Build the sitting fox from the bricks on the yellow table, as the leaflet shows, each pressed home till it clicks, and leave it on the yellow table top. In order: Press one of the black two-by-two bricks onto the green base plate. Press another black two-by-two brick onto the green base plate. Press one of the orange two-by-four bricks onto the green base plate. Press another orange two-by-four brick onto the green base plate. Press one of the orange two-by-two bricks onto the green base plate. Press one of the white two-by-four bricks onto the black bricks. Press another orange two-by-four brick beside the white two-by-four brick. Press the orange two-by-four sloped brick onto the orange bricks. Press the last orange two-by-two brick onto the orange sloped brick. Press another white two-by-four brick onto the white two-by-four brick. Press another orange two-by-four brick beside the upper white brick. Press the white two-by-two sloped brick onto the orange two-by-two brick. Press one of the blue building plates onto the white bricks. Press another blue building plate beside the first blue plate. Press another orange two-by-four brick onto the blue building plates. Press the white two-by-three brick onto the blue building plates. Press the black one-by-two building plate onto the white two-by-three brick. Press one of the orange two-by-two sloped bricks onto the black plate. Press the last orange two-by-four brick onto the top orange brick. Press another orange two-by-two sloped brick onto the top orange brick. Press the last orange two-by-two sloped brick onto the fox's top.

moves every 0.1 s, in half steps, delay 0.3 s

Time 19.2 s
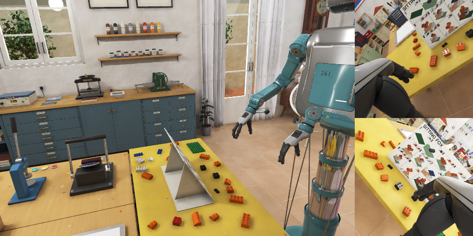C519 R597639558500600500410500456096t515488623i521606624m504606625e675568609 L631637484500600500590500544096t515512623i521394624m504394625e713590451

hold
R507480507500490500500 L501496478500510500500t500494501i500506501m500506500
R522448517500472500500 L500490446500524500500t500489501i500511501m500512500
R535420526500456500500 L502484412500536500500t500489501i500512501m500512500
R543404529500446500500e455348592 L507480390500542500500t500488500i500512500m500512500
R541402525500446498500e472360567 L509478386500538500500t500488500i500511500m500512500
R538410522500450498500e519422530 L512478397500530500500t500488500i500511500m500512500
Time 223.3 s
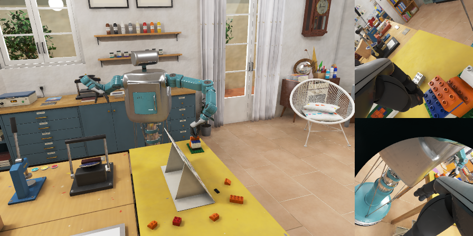C519 R331618721500600500599500488096t515488623i521606624m504606625e323603778 L529661611500600500598500519000t515457624i521449625m504451624e558588678

L449516484500484500500t501510501i500488502m500486502
L421524475500476500500t501520501i500480500m499473503e489504481
L405530470498472499500t500525501i501481500m500480500
L404544469498472499500i500485499m500488499
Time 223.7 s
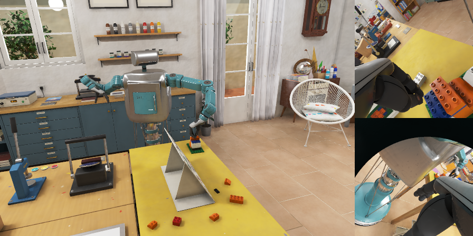C519 R331618721500600500599500488096t515488623i521606624m504606625e323603778 L524662610500600500597500524000t515458623i521447626m504447625e557588677

L410558473500474500500i500491500m501494499
L429558478500478500500t500504500
L447546482499484502500
L470526490499490502500
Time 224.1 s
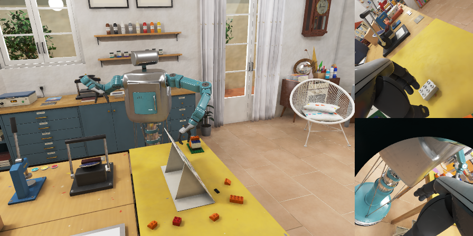C519 R331618721500600500599500488096t515488623i521606624m504606625e323603778 L505671603500600501591499542041t515481624i522425626m504426625e552592669

L489510498
hold
hold
hold
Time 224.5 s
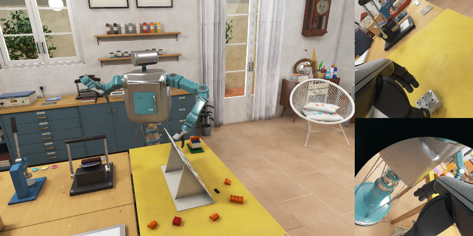C519 R331618720500600500599500488096t515488623i521606624m504606625e323603778 L497677601500600500587500550045t515483624i522423626m504423626e548595666

L503516499
L503532499499500497500
L502536501
L500530500t500496500i500504500m500503500
L500518500t500493500i500506500m500505500
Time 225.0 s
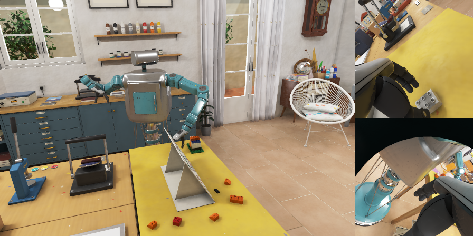C519 R331618721500600499599500488096t515488623i521606624m504606625e323603778 L498680601500600500587500549045t515483624i522423626m504423626e547597665

Li500507500m500505500
Lt500495500i500507500m500505500
Lt500496500i500507500m500505500
Lt500496500i500507500m500505500
